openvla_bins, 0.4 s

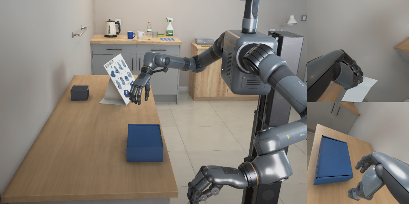R -58 -11 1586, -4 95 33, -56 25 -79, 57, tips 17 10 124, 27 84 124, 6 84 124, -16 83 121. L 110 252 819, -61 77 19, 78 54 29, 0, tips 17 -40 123, 24 -53 125, 6 -54 124, -13 -51 120. Base. Camera 1519, 3 -94 -34

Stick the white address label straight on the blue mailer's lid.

128 127 129 128 128 128 153 128 128 128 128 128 128 128 128 128 128 128 128 127 127 129 128 128 128 0 128 128 128 128 128 128 128 128 128 128 128 128 129 128 134
